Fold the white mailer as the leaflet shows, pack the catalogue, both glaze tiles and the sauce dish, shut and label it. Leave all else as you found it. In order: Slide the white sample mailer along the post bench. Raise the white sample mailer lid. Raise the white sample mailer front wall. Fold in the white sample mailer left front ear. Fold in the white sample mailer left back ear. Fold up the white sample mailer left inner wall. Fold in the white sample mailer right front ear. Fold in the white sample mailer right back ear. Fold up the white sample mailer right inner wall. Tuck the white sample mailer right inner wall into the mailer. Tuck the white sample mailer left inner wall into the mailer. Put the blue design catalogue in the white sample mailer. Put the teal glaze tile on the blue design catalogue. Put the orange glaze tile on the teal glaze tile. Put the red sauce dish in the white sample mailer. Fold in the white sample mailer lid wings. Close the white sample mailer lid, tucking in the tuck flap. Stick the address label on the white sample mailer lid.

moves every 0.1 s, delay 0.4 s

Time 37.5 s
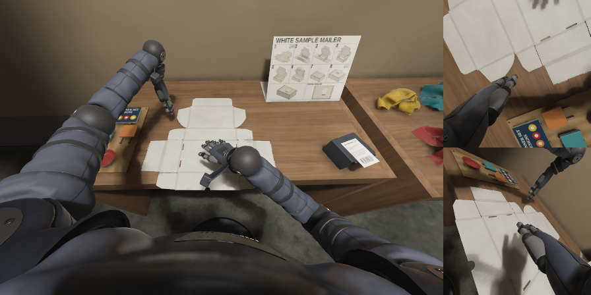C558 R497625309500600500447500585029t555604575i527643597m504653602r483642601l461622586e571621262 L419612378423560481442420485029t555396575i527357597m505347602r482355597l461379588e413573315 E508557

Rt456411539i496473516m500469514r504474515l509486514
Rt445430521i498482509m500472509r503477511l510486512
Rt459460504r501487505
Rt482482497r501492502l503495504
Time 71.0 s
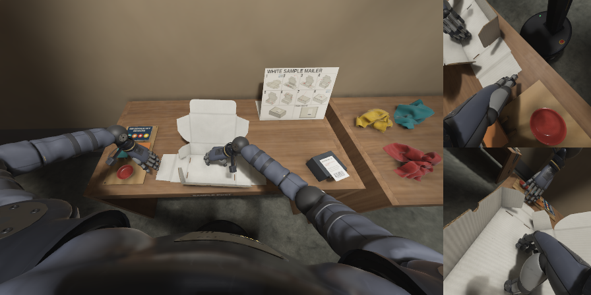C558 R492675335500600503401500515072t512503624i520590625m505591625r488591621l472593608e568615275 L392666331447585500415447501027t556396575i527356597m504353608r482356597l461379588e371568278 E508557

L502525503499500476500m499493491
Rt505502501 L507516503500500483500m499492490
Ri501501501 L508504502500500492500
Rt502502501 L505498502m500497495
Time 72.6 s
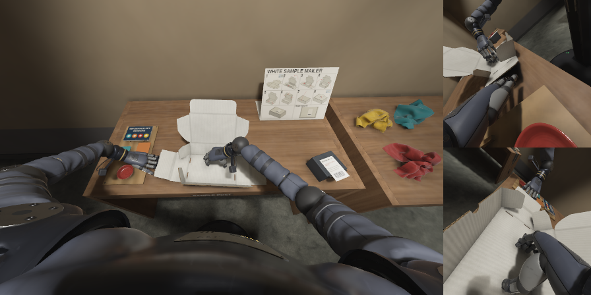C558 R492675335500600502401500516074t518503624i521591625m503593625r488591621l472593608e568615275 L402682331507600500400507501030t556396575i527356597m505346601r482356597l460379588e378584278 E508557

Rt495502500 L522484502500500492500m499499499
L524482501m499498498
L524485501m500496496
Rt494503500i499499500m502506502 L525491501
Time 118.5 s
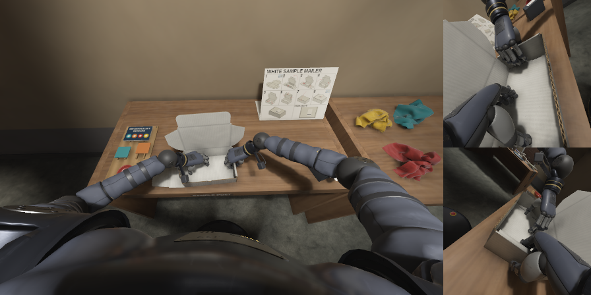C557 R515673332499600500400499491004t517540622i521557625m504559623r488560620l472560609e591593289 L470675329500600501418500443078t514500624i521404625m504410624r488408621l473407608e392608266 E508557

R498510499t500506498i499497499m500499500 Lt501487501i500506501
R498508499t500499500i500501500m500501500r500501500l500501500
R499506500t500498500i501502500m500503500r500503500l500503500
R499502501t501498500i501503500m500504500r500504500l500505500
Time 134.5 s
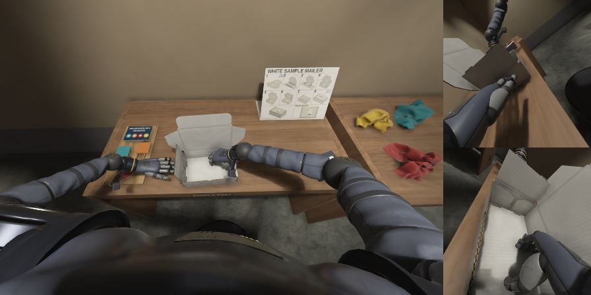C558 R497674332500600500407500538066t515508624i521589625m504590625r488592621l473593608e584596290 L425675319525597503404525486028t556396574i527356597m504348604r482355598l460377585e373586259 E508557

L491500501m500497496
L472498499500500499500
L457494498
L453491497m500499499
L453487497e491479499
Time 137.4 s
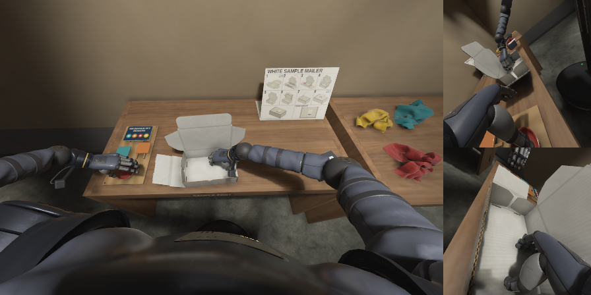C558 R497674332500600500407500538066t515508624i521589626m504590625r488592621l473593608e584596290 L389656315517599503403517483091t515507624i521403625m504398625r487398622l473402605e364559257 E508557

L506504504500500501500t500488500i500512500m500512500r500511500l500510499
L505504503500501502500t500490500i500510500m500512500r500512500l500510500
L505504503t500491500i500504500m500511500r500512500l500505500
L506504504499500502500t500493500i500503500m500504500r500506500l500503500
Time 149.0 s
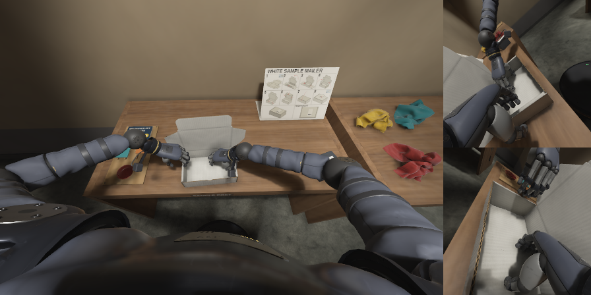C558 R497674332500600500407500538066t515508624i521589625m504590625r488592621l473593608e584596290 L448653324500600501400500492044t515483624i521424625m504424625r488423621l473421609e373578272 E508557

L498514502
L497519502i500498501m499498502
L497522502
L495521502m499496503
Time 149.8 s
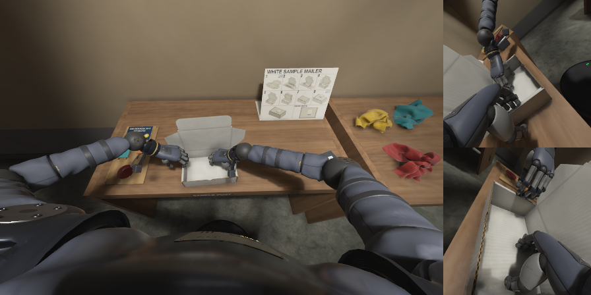C557 R497675333500600501408500538066t515509624i521590626m503591625r488592621l473593608e583596291 L447657326503600502400503493041t515483624i521427624m505427623r488423621l473421609e373580273 E508557

R506496498 L495500502
R506473498e516484505 L494481502498498505500i500493501m498491505
R503451501e518475509 L490474499499491503500i500498500
R504444499t500499500e517473508 L483475492500483502500i500503499m501502499
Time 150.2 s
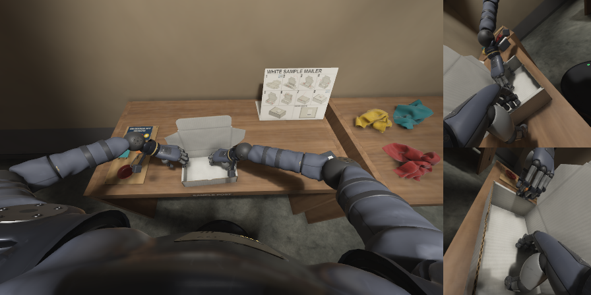C557 R497675333500600501408500538066t514509624i521590625m503591625r488592621l473593608e583596291 L447657326504600502400504493041t515483624i521426625m504427623r488423621l473421609e373580273 E508557

R512452495500500501500e522477501 L476485487500476501500m501505498
R523462495501501502500e529480493 L473492487500472500500m501505498
R536474495501503503500 L472497488500471500500
R545483495501503504500 L473497490500472501500
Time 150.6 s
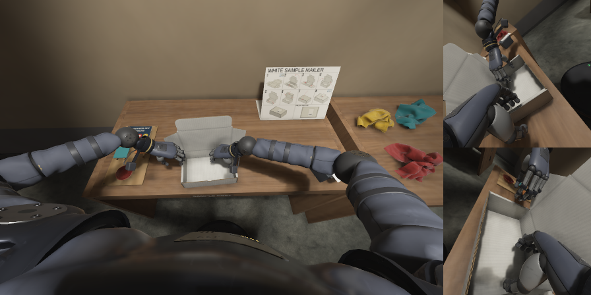C558 R499661330502600499407502538071t515504624i521590626m504590626r488592621l473593608e589590289 L443649323501600500401501484049t515483624i521420626m502418628r488423621l473421609e370573268 E508557

R545489494501503503500 L477497490500475500500
R539491493501503503500 L481496491500478500500
R534491494501502503500 L482497492500481500500
R540490494501502503500 L487499495500487500500
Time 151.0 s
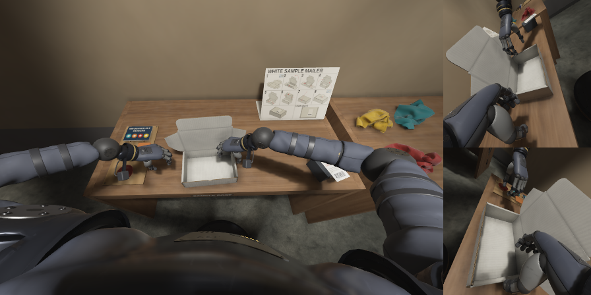C558 R511646328498600501409498540072t515503624i521590626m504590626r488592621l473593608e602582287 L432646318500600500415500447045t515483624i520423625m504423626r488423621l473421609e365557260 E508557

R548488494502503503500
R553487493502504504500e532478460
R552488492501504504500
R536492494501503503500
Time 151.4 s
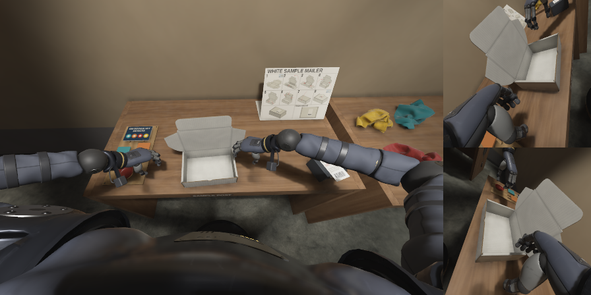C558 R527642326493600503410493544072t515503624i521590626m504590626r488592621l473593608e616577276 L423644315500600500435500424045t515483624i520423625m504423626r488423621l473421609e363545256 E508557

R514497497
hold
hold
hold
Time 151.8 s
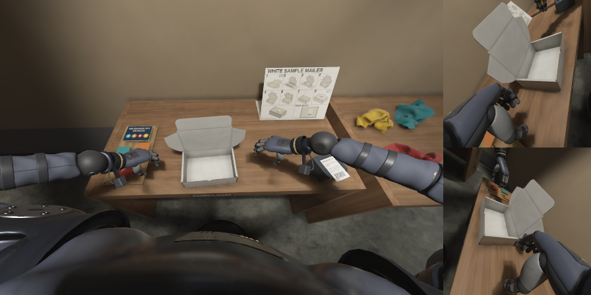C558 R548636323488599506414487548072t515503624i521590626m504590626r488592621l473593608e629568259 L423644315500600500437500422045t515483624i520423625m504423626r488423621l473421609e362544256 E508557

hold
R501500499
R501500498 L500499498
R500500498
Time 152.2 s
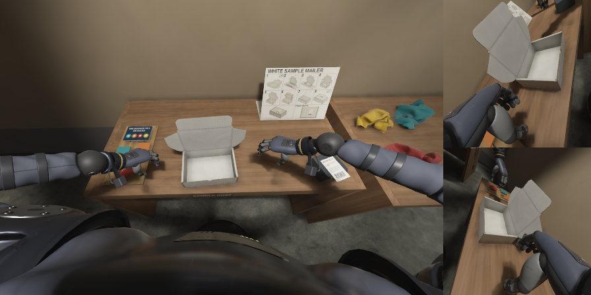C558 R550635323488599506414486549072t515503624i521590626m504590626r488592621l473593608e631567256 L423644314500600500437500422045t515483624i520423625m504423626r488423621l473421609e363544255 E508557

R500500498 L500500499
hold
hold
hold
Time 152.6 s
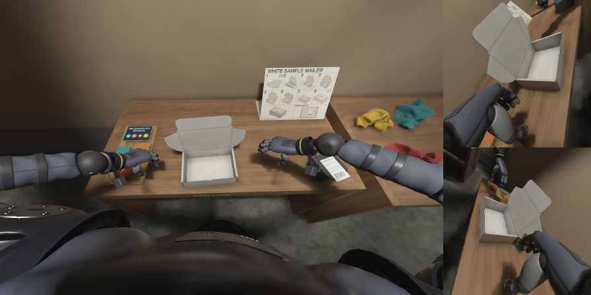C558 R550635322488599506414486549072t515503624i521590626m504590626r488592621l473593608e631567256 L423644314499600500437500422045t515483624i520423625m504423626r488423621l473421609e363543255 E508557

Lt500503501i501496500m500499500
Lt500517501i501480498m500488499r500494500l500498500
Lt499535495i500465492m500474496r500481499l499488498
Lt500543486i500458485m500458488r500462491l498473491
Lt500535483m500462486r500461487l496461479
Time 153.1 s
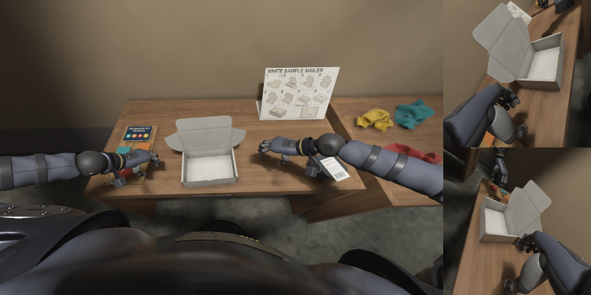C558 R550635322488599506414486549072t515503624i521590626m504590626r488592621l473593608e631567255 L423644314499600500437500422045t515483624i520423625m504423626r488423621l473421609e363543255 E508557

Lt500520486i500482489r500472489l498471481
Lt501508492m500488492r500486493l500485487
Lr500491494l500493492
hold
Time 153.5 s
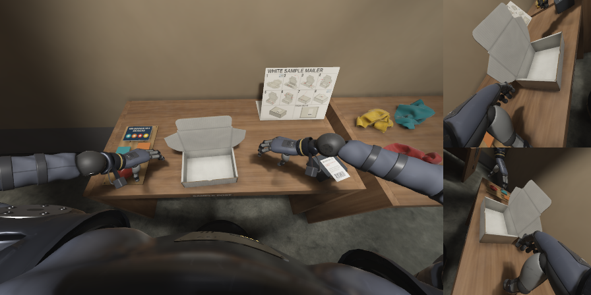C558 R550635322488599506414486549072t515503624i521590626m504590626r488592621l473593608e631567255 L423644314499600500437500422096t514523617i521382615m504388619r487394617l471401604e363543255 E508557

L499500502l500497496
L497501509501499501500
L492502520503499502500
L487502533506498504500
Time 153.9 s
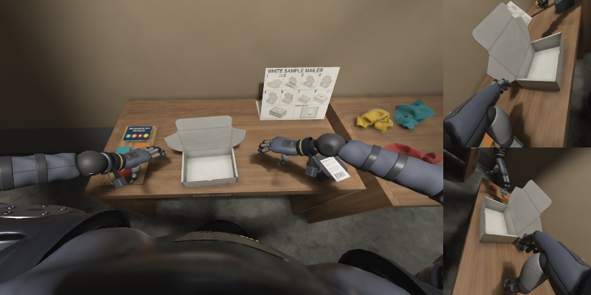C558 R550635322488599506414486549072t515503624i521590626m504590626r488592621l473593608e631567255 L423644314499600500437500422096t515536606i521371607m504370608r487371606l469377586e363543255 E508557

L482501545508496505500
L478499555509494506500
L474496562510493507500
L470493567510491507500
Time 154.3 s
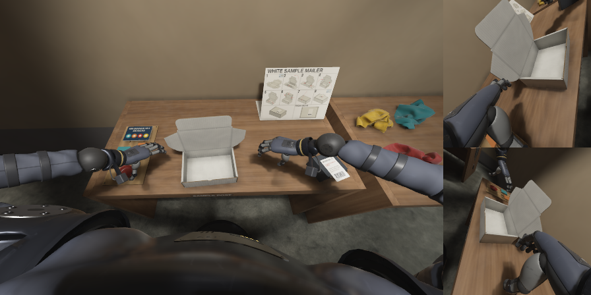C558 R550635322488599506414486549072t515503624i521590626m504590626r488592621l473593608e631567256 L420645320497600503438501422096t516536606i521370607m504370608r487369604l469375583e363545256 E508557

L466491569509489506500
L463489567508487505500e511533518
L460489562507485503500e513534518
L459493553504484501500e516535518
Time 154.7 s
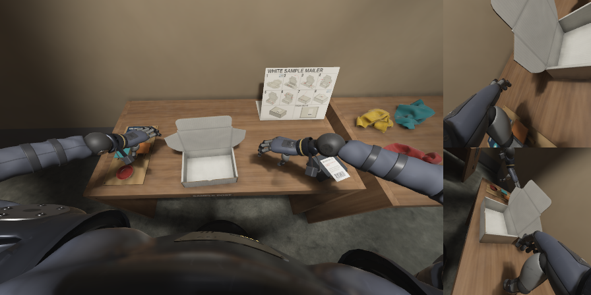C558 R550635322488599506414486549072t515503624i521590626m504590626r488592621l473593608e631567255 L410644345488598516445506417096t516536606i521370607m504370608r487369604l469375583e364555260 E508557

L461497544502483499500e518534518
R500500500 L464503534500484496500e520532518
L468510524498485494500e520529517
L474516515496486492500e521527516
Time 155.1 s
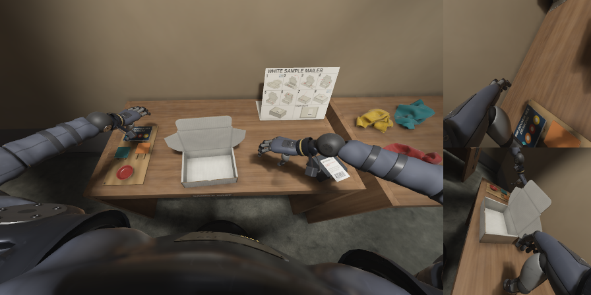C558 R550636322488599506414486549072t515503624i521590626m504590626r488592621l473593608e631567255 L394640372478595521462512408096t516536606i521370607m504370608r487369604l469375583e368568268 E508557

L482520508494488491500e521523515
L489522503494490491500e520520513
L495523500494493491500e518516511
L499521497495495492500e514513509
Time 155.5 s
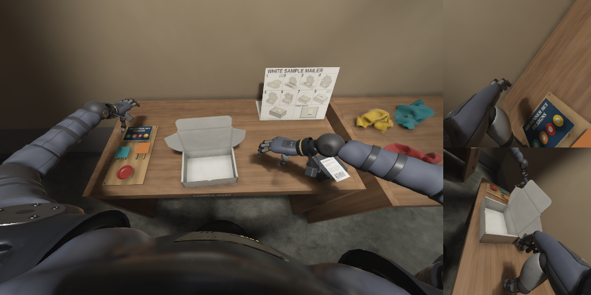C558 R550636322488599506414486549072t515503624i521590626m504590626r488592621l473593608e631567255 L379642385482597514485511402096t516536606i521370607m504370608r487369604l469375583e376581276 E508557

L500516497496496494500e511509506
L501511497498497496500
L501506499499499498500
L500502499
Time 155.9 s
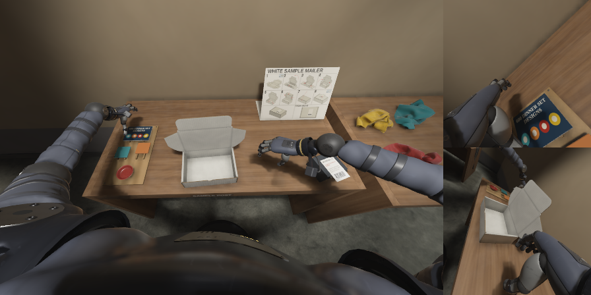C558 R550636322488599506414486549072t515503624i521590626m504590626r488592621l473593608e631567255 L376652385495600503499503400096t516536606i521370607m504370608r487369604l469375583e385590282 E508557

L501500500500500500500
hold
L500499500
hold
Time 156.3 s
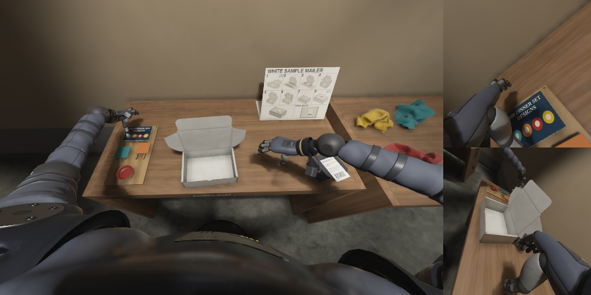C558 R550635322488599506414486549072t515503624i521590626m504590626r488592621l473593608e631567256 L376656385500600500502500400096t516536606i521370607m504370608r487369604l469375583e388593283 E508557

hold
L499499500
hold
hold
hold
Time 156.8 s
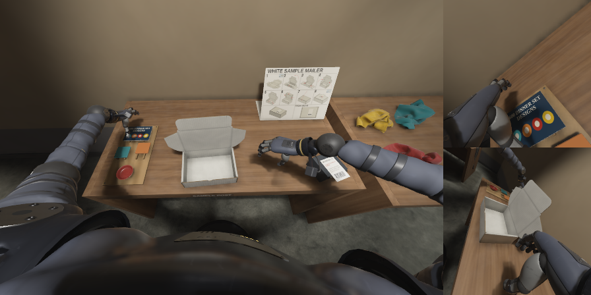C558 R550636322488599506414486549072t515503624i521590626m504590626r488592621l473593608e631567256 L377656384500600500502500400096t516536606i521370607m504370608r487369604l469375583e388593283 E508557

Lt500494506i500507507m500507507r500507507l502506507
Lt500488510i500512510m500512510r500512510l503510511
Li500513510m500512510r500512510
Lt500491506i500507505m500506504r500506504l501504504
Lt500497503i500502501m500501500r500504502l500503503
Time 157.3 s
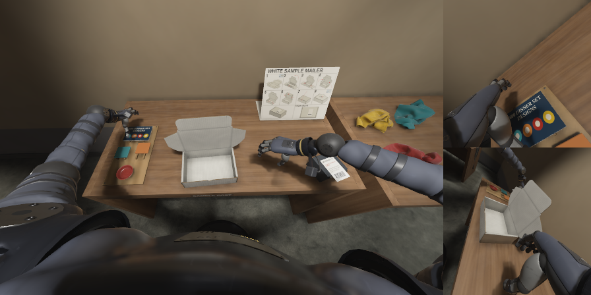C558 R550636322488599506414486549072t515503624i521590626m504590626r488592621l473593608e631567256 L376656385500600500502500400096t516536606i521371607m504370608r487370604l469375583e388593283 E508557

Lt500496501i500506502m500503500r500502501
Lt500503498i500501501m500502502
Lt500501499
Lt500497502i500499500m500499500
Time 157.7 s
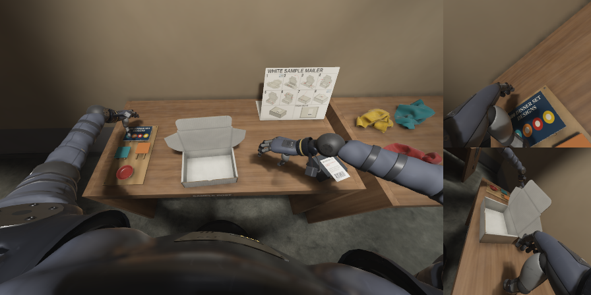C558 R550636322488599506414486549072t515503624i521590626m504590626r488592621l473593608e631567256 L376656385500600500502500400096t516523617i521383618m504382618r487382615l472384593e388593283 E508557

Lt500486505i500508503m500504501
Lt500499500i500500499m500501500
Li500498499
hold
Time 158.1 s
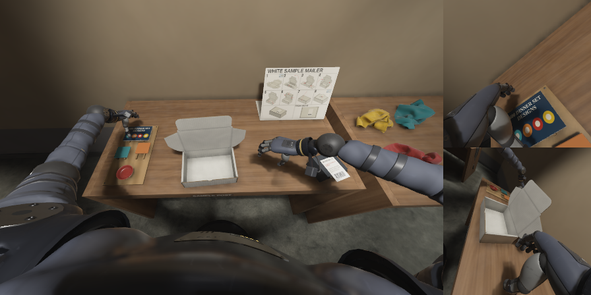C558 R550636322488599506414486549072t515503624i521590626m504590626r488592621l473593608e631567256 L376656385500600500502500400096t516523617i521385619m504384620r488383616l472386595e388593283 E508557

Lm500499500
hold
hold
hold
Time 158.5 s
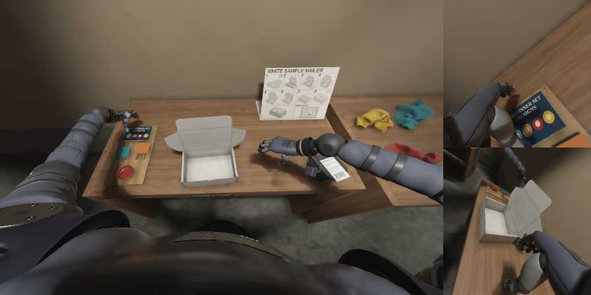C558 R550636322488599506414486549072t515503624i521590626m504590626r488592621l473593608e631567256 L376656385500600500502500400096t515520618i521385619m504385620r488383616l472386595e388593283 E508557

L500500500
L500501500
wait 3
L499514500
L499528499
L500531499
L499526500500499500500
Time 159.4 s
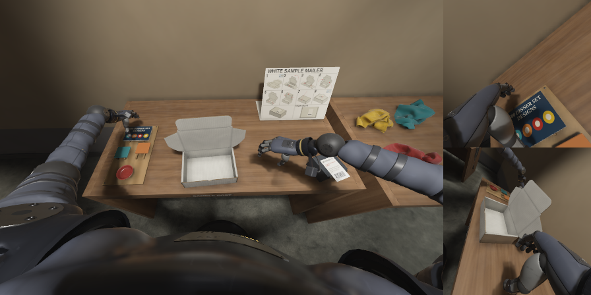C558 R550636322488599506414486549072t515503624i521590626m504590626r488592621l473593608e631567255 L376656385500600500502500400096t515521618i521385619m504384620r488383616l472386595e388593284 E508557

L499522500
L500518500
L500511500
hold
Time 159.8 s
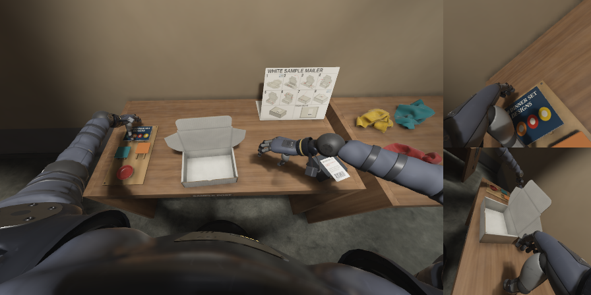C558 R550636322488599506414486549072t515503624i521590626m504590626r488592621l473593608e631567255 L376665384500600500502500400096t515521618i521385619m504384620r488383616l472386596e392595286 E508557

hold
hold
Lt500493505i500508505m500508505r500508505l500508506
Lt500489506i500512506m500512505r500512506l500511508
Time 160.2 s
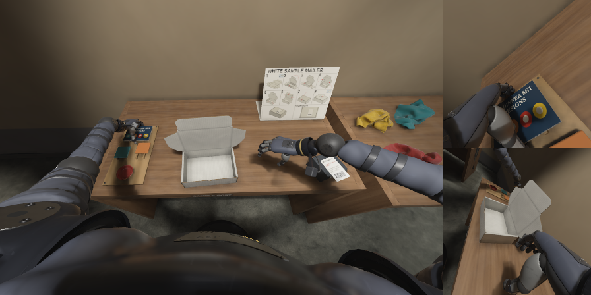C558 R550636322488599506414486549072t515503624i521590626m504590626r488592621l473593608e631567255 L376673384500600500503500400096t515521618i521385619m504384620r488383616l472386596e397597290 E508557

Li500513506m500513504r500512505
Lt500493503i500502501m500505502r500504502l500505503
Lt500498501r500505500l500504502
Lt500489503i500504501m500502500
Lt500481504i500509502m500506500r500502500
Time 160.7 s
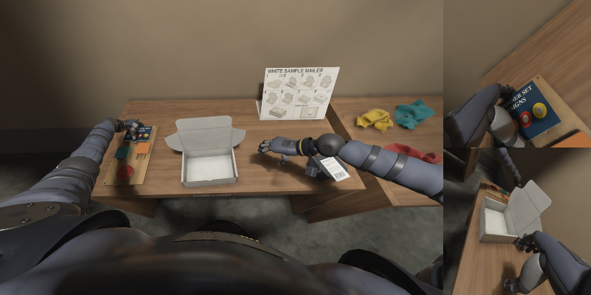C558 R550636322488599506414486549072t515503624i521590626m504590626r488592621l473593608e631567256 L376673384500600500503500400096t515516621i521391623m504391624r488390620l472393601e397597290 E508557

Lt500475505i500512503m500507501r500504501
L500493499
L500480499t499478504i500509502m501505500
L500471499t499479504i500507502m501504500r500503501
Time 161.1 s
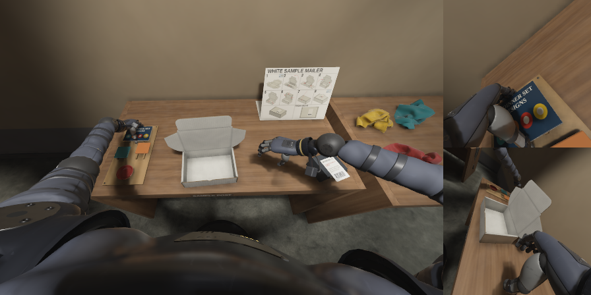C558 R550636322488599506414486549072t515503624i521590626m504590626r488592621l473593608e631567256 L376673385500600500503500400096t516515622i521393624m504395625r487396621l472400604e397597290 E508557

L503469495t499476504i500508502
L510474484t500479504i500507502
L518482469t500481504i499506501m500503500r500502501
L525489458t500483504i499505501
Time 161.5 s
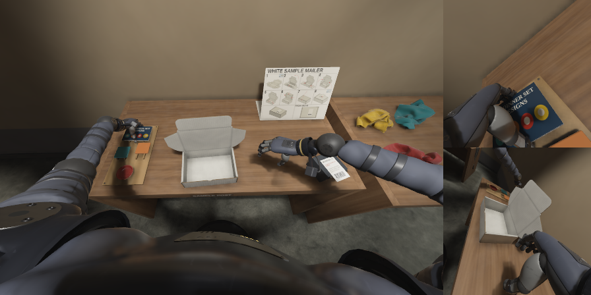C558 R550636322488599506414486549072t515503624i521590626m504590626r488592621l473593608e631567255 L376669384500600500503500400096t516514622i521395624m504397626r487397621l472400605e394596287 E508557

L529491454t500484504m500502500
L531492453t500485504i500504501r500501500
L531493453
L530494453i500503501
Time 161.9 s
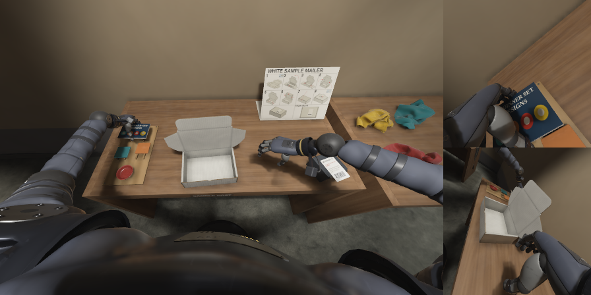C558 R550636322488599506414486549072t515503624i521590626m504590626r488592621l473593608e631567255 L380659377500600500503500400096t515514622i521395624m504397625r487397622l472400605e384594275 E508557

L529494452t501477505i500507502m500504501r501502500
L529493452t501475504i500508502
L529493453t500475504i500509502m500505500r500503501
L531494456t500476504m500506500r500504501
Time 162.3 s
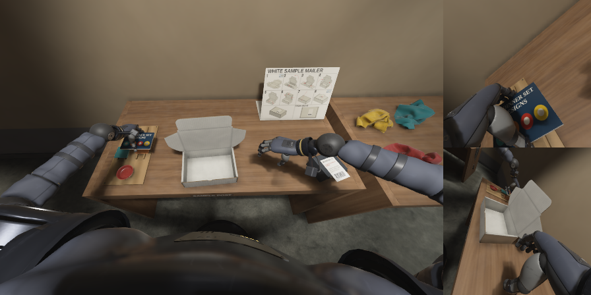C558 R550635322488599506414486549072t515503624i521590626m504590626r488592621l473593608e631567256 L392655358500600500503500400096t515515622i521395624m504397625r487397622l472400605e375590257 E508557

L533495460t500479504i500508502m500505500
L537496468t500481504i500507502r500503501
L542497478499499500500t500483504i500506502m500504501
L547499488t500484504i500505502m500503501r500502500
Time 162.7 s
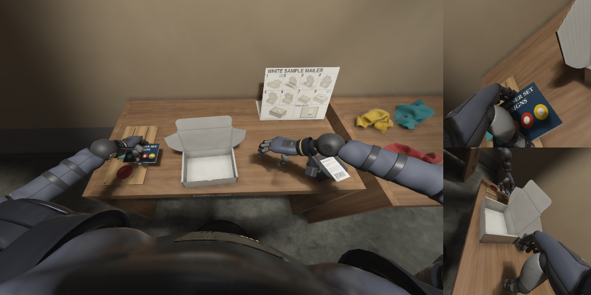C558 R550636322488599506414486549072t515503624i521590626m504590626r488592621l473593608e631567256 L405653337500600500503500400096t516513623i521394624m504396625r488396621l472400605e371585242 E508557

L551501497500499500500t500484504m500503500r500501500
L554502502500499500500
L556501504500498500500t500479504i500508502m500505500r500504501
L556501505t499477504i499510503m500506501
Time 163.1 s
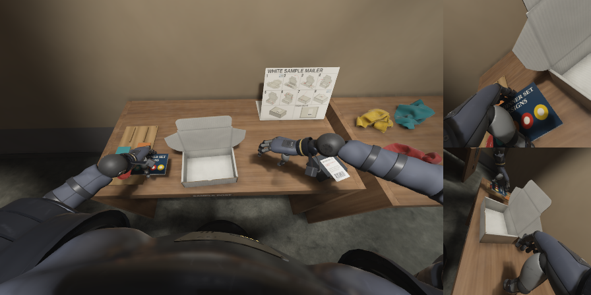C558 R550635322488599506414486549072t515503624i521590626m504590626r488592621l473593608e631567256 L421651323500600500504500400096t516514622i521395624m504397625r487397622l472400605e375591233 E508557

L556501505500499499500t499474505i499514504m500510501l500501501
L556501505500499499500r501505501l500502501
L556501505500498500500t499475504i500514504e550525522
L556501505500498500500e550520522
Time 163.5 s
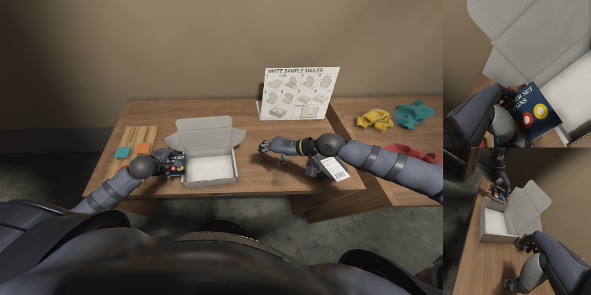C558 R550635322488599506414486549072t515503624i521590626m504590626r488592621l473593608e631567255 L444651323500600500506500400096t516512623i521394624m504395625r487396621l472400605e390610239 E508557

L556501505e550516520
L544501503500499500500e539510514
L521500501
hold
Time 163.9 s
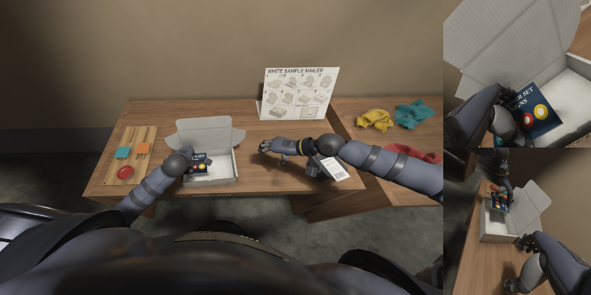C558 R550635322488599506414486549072t515503624i521590626m504590626r488592621l473593608e631567256 L468652325500600500508500400096t515513623i521395624m503396625r488396622l472402606e411623248 E508557

hold
hold
hold
L500514500
